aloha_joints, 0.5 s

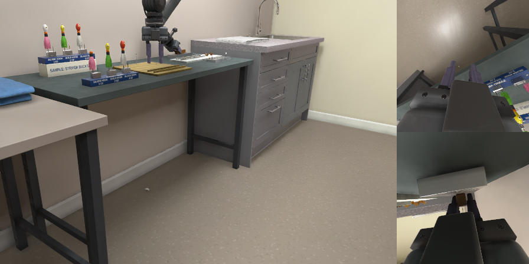R joints 56 21 -131 36 -76 -26 53, 393 -552 857, -18 -85 -50, 98 -21 0, 22. L joints 46 89 -104 125 -38 -30 -133, 179 406 927, 0 0 -100, 90 43 0, 34. Torso joints 600. Base. Camera -286 1571 1099, 22 -91 -35, -97 -25 3
[0.807, 1.553, -1.812, 2.184, -0.661, -0.517, -2.325, 0.37, 0.972, 0.365, -2.278, 0.629, -1.334, -0.453, 0.926, 0.23, 0.600, 0.000, 0.000, 0.000]

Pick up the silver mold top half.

[0.807, 1.550, -1.812, 2.184, -0.661, -0.517, -2.323, 0.37, 0.969, 0.392, -2.202, 0.640, -1.352, -0.520, 0.901, 0.00, 0.600, 0.000, 0.000, 0.000]
